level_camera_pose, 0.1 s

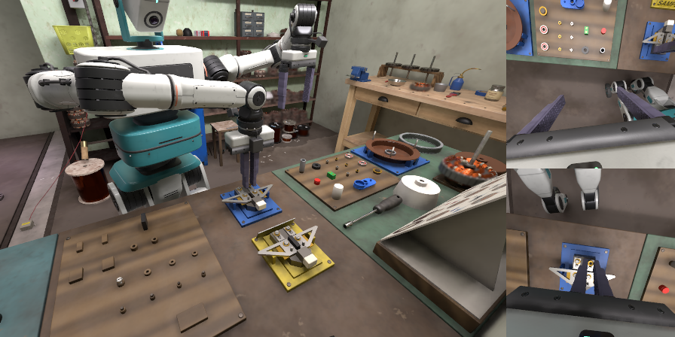R -2 402 581, 0 100 0, 87 0 49, 14. L 154 226 842, 0 100 0, -74 0 -68, 128. Base. Camera 444, 1 52 85, 100 -2 0
R499600395500600500587500549014 L538556461500600500426500432128 B500500500

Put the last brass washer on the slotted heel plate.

R499601395500600500587500549010
